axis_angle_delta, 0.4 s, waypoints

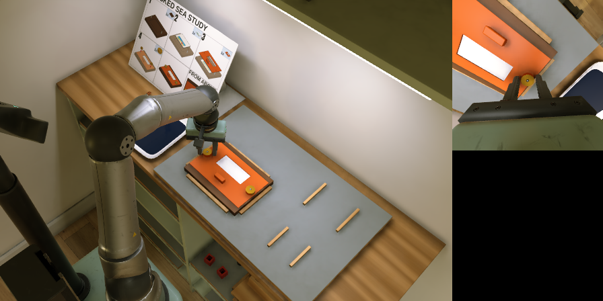R 457 178 63, 0 0 -100, -65 76 0, 34. Base. Camera -104 -497 1203, 42 44 -79, 73 -69 0

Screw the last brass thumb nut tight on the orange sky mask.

position: 0.0 0.0 -0.2; rotation: 0.00 0.00 1.00 50.7
base: 0.0 0.0 0.0
